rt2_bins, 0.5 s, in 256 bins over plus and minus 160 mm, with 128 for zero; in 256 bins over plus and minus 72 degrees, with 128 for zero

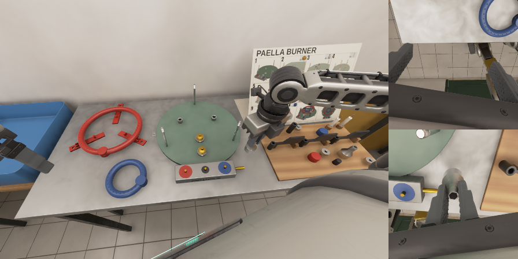R 281 -305 949, 0 0 -100, 4 -100 0, 15. L 366 254 1066, 0 0 -100, -50 -87 0, 110. Base. Head -22 52. Camera 110 -29 1340, 58 -23 -78, -37 -93 0

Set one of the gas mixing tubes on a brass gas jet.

0 205 206 133 128 128 196 233 128 128 128 128 128 128 0 128 128 128 128 128
